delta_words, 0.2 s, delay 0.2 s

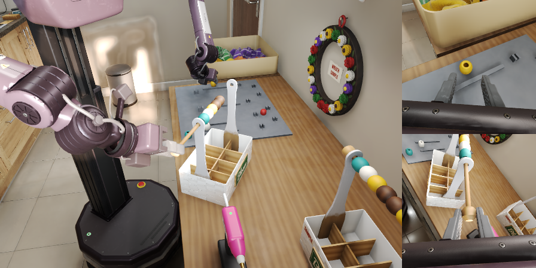R -78 385 492, 59 63 51, 81 -46 -38, 23. L 19 598 1296, 31 66 68, 91 -2 -40, 42. Base. Camera 656, -3 57 82, 100 5 0

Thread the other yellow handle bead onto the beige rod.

R right 0 tipaway 0 close 10 L down 7 away 13 tipaway 2 ccw 2 tipleft 1 B500500500
